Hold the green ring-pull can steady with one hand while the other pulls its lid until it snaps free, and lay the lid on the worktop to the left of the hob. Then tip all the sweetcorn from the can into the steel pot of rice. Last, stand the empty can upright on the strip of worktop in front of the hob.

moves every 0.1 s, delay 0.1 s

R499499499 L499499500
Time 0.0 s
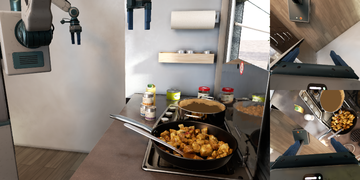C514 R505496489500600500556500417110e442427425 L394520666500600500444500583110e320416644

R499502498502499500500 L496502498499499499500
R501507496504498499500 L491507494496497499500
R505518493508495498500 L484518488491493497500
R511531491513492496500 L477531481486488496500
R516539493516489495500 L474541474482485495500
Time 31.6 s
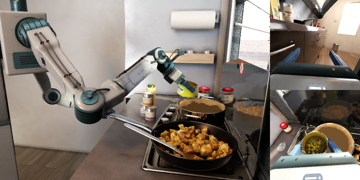C514 R563559499573565523518514403082e463556428 L454624570514500401401499486105e370595586

hold
hold
hold
hold
hold
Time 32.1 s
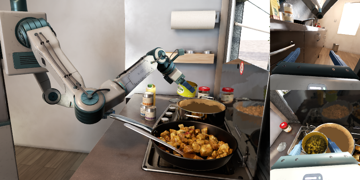C514 R563559499573565523518514403082e463557428 L454624570514500401401499486105e370595586

hold
hold
hold
hold
hold
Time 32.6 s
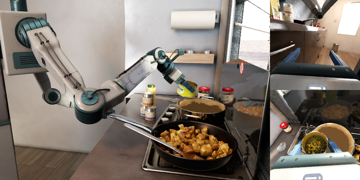C514 R563559499573565523518514403082e463557428 L454624570514500401401499486105e370595586

hold
hold
hold
hold
hold
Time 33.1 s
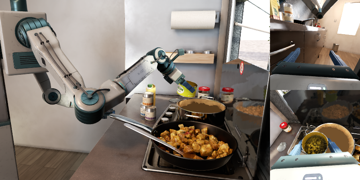C514 R563559499573565523518514403082e463557428 L454624570514500401401499486105e370595586

hold
hold
R497497500502500502500
R497497500504500504500
R497498500508501508500
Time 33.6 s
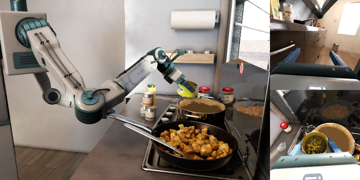C514 R563559499572565524518516403082e463556427 L454624570514500401401499486105e370595586

R498499501512501512500
R498499501515502515500
R498499501517502517500
R499498501517502518500
R499498501518502518500
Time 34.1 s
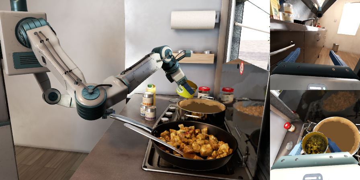C514 R563560500559572535511537408082e465551425 L454624570514500401401499486105e370595586

R500498500518502518500
R500497500519502518500
R501496499519502518500
R501496499519502517500
R501496498518503517500
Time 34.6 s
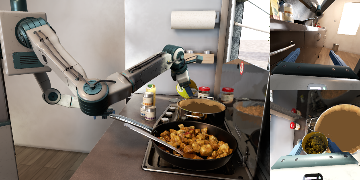C514 R564560500542574553497559420082e467547425 L454624570514500401401499486105e370595586

R502495498519503517500
R502495498519502517500
R502495497519502517500
R502495497519502517500
R503495497519502517500
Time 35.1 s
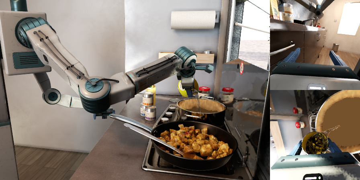C514 R565559499528566570479575437082e469546425 L454624570514500401401499486105e370595586

R503495496519502517500
R504495496519502517500
R504495495520503516500
R504495495520503516500
R504495495520503516500
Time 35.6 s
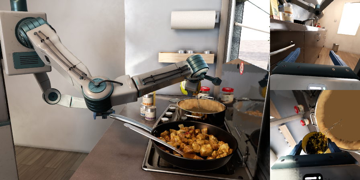C514 R567558497517551584459582459082e471547428 L454624570514500401401499486105e370595586

R504494494520502516500
R504494494520502516500
R504495494520502516500
R504495494520502516500
R504495494520502516500
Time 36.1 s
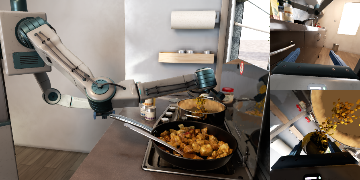C514 R570557494511529595441579483081e473548433 L454624570514500401401499486105e370595586

R504495494520502515500
R503495494519502514500
R502496496515502511500
R501497497511501509500
R500497498507501505500
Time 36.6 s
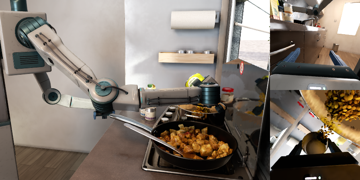C514 R571556492510508599428569502081e475550437 L454624570514500401401499486105e370595586

hold
hold
hold
hold
hold
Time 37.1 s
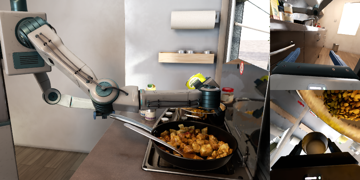C514 R572556492511505599426567504081e475550437 L454624570514500401401499486105e370595586

hold
hold
hold
hold
hold
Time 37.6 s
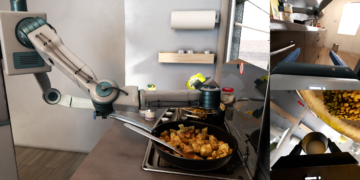C514 R572556492511505599426567504081e475550437 L454624570514500401401499486105e370595586

hold
hold
hold
hold
R497496502497500498500
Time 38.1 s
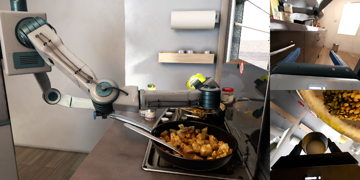C514 R572556492511505599426567504081e475550437 L454624570514500401401499486105e370595586

R496494503493500496500
R494490506486501491500
R492487508481501486500
R489485510476502482500
R487484511473504481500
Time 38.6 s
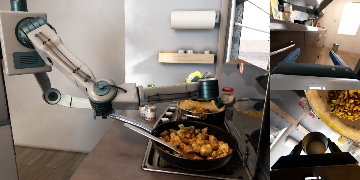C514 R570553494513522597435575492081e473548432 L454624570514500401401499486105e370595586

R486486512472506481500
R484487513471508481500
R482489514471510482500
R480491514472512483500
R477494513473514485500
